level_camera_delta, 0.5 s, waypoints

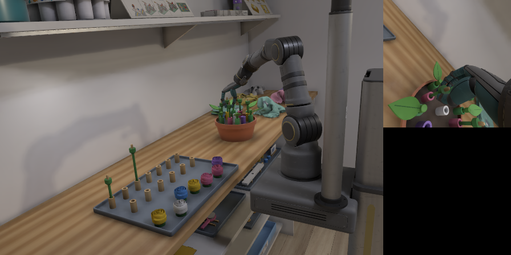R 145 350 1421, -1 100 0, -86 -1 51, 17, tips 13 24 104, 21 53 105, 6 54 105. Base. Camera 524, -2 30 95, 100 8 0

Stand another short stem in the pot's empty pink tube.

R495475497500500500514t500493500i500508500m500506500 B500500500
